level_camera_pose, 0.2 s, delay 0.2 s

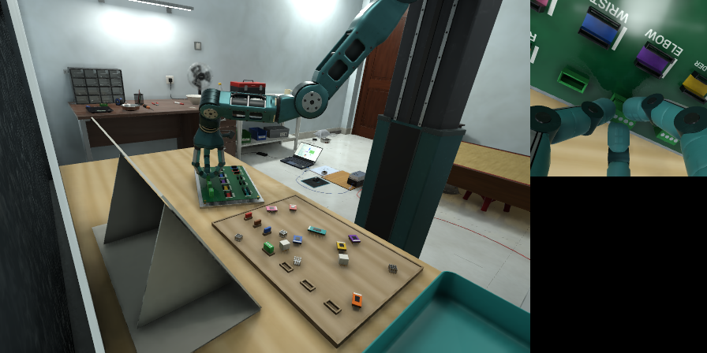R -164 352 820, -3 100 -3, 29 -2 -96, 9, tips 0 -12 151, 11 7 151, -11 6 151. Base. Camera 400, 3 39 92, 100 -7 0
R459588455497600497529498404009t500500500i500500500m500500500 B500500500

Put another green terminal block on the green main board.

R459591455497600497529498404011t500519489i474486481m527486479
